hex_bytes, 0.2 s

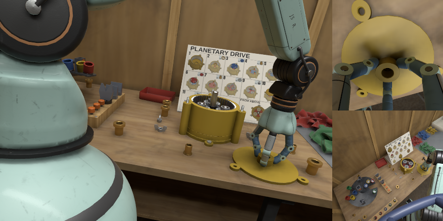R 320 318 560, -1 100 0, 47 0 -88, 37, tips 0 -26 146, 22 13 146, -24 13 147. Base. Camera 342, 4 35 94, 99 -12 0

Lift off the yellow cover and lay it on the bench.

800800800800800800B0D8007BE8078348208077CD820807800800800
